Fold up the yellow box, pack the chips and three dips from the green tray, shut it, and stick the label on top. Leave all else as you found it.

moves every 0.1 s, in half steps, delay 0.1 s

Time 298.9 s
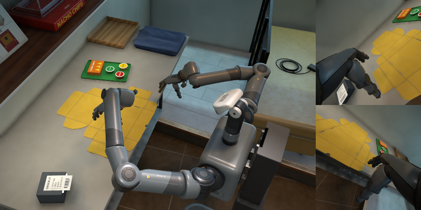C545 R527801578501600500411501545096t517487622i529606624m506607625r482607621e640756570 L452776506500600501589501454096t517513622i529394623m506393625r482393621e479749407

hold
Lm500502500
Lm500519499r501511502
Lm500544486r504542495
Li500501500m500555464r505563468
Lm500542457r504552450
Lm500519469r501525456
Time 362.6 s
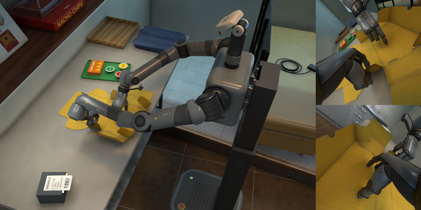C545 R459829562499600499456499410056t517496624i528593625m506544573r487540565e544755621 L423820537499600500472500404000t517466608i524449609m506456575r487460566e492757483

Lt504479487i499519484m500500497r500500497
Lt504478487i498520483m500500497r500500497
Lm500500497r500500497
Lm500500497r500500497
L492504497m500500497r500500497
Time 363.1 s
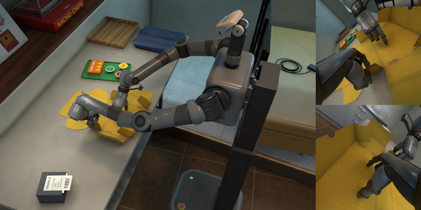C545 R459829562499600500456499410056t517496624i528593625m506544573r487540566e544755621 L423820538500600501473501404000t517464607i524449609m506455571r487460561e492757483

hold
Lm500500497r500499498
hold
L498496496499500503500
L507482492501500508500m500500497r500499499
L519476489503500512500
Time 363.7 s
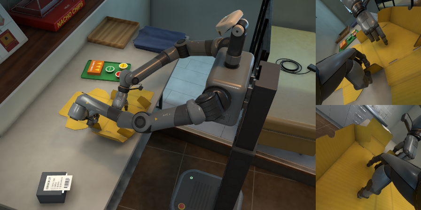C545 R459829562499600500456499410056t517496624i528594625m506544573r487540566e544755621 L423820538499600501473501404000t517464607i524449609m506454569r487459558e493759481

L527474488504500514500
L532478488502500514500e531530422
R505542511 L533484490503500516500e531524429
L535490491505500515500t505477484m500501498r500499499
L539496493504502514500
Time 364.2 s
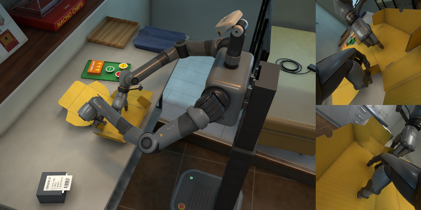C545 R459829561500600500456500410057t518496624i528595625m506544573r487540566e543755621 L432817534486599504473500404000t516465609i524451608m506453567r487458557e501769461

R505542515 L529498496501502508500
hold
Li499518484m500501499
hold
L499500503499500498500
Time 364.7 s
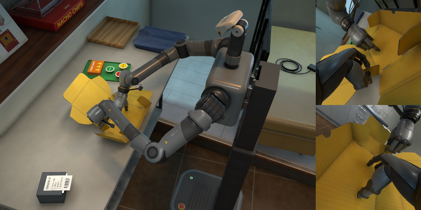C545 R459829561500600500457500410058t518496624i528596624m506544573r487540566e543755621 L437816533478597506472500404000t516465608i524451608m506453565r486457556e507772453

L510504498501496502500
L526506490500492504500
L537514485500492509500
L538520487500496511500
L535526491500498511500
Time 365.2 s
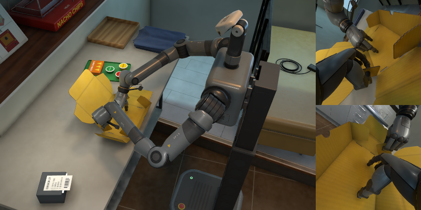C545 R459829561500600500456500410058t518496624i528597624m506544573r487540566e543755621 L442817532474596507477500403000t516464608i524451609m506454564r486457556e512775448

L528530494500500511500
L519532498501500506500
L508532499
L502530499
hold
